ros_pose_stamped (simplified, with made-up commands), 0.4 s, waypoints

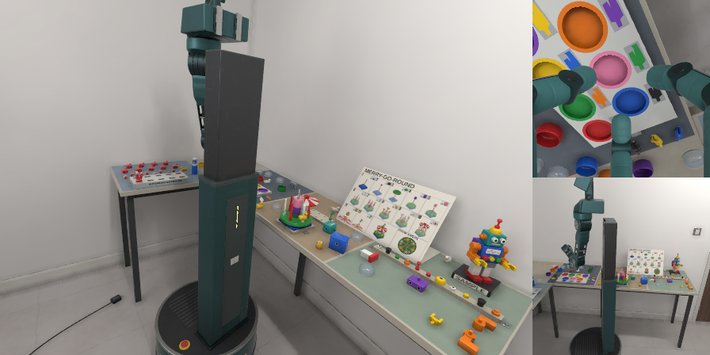R 195 -339 944, 3 0 -100, 94 33 3, 48, tips 0 -32 152, 28 16 152, -28 16 152. Base. Camera -888 673 1391, 62 -72 -32, -74 -67 9
pose: {position: {x: 0.1951, y: -0.3392, z: 0.9445}, orientation: {x: 0.579, y: 0.815, z: 0.009, w: 0.014}}
gripper: {position: 0.0476}
thumb: {thumb_x: 0.0000, thumb_y: -0.0318, thumb_z: 0.1520}
index: {index_x: 0.0281, index_y: 0.0162, index_z: 0.1522}
middle: {middle_x: -0.0278, middle_y: 0.0161, middle_z: 0.1522}
base: {forward: 0.0000, left: 0.0000, turn_left: 0.000}

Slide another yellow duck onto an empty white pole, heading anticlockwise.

pose: {position: {x: 0.2000, y: -0.3397, z: 0.9436}, orientation: {x: 0.579, y: 0.815, z: 0.008, w: 0.011}}
thumb: {thumb_x: 0.0000, thumb_y: -0.0319, thumb_z: 0.1520}
index: {index_x: 0.0284, index_y: 0.0158, index_z: 0.1522}
middle: {middle_x: -0.0277, middle_y: 0.0160, middle_z: 0.1523}
base: {forward: 0.0867, left: -0.0024, turn_left: -0.057}
